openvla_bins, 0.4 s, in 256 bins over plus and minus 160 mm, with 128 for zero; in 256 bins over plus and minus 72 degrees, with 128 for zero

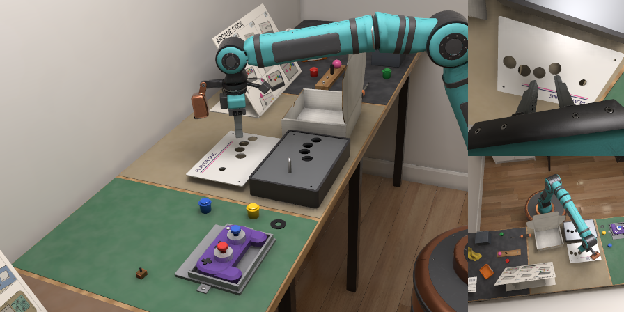R 14 -74 1607, 8 86 50, 3 50 -87, 31. Base. Camera 1680, -8 -87 -49

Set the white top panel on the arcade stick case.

129 149 138 128 128 128 72 128 128 128
